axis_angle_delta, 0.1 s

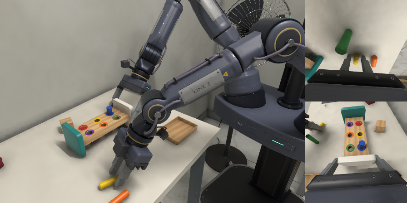R 490 -369 61, 66 9 -75, 13 -99 0, 110. L 658 -154 22, 48 -17 -86, 17 98 -9, 32. Camera 844 232 494, -55 -67 -50, -77 64 -2

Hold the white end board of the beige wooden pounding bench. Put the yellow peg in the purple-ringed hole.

right position: 0.3 -0.1 0.1; rotation: 0.14 -0.98 -0.14 0.4
left position: 0.1 0.0 -0.3
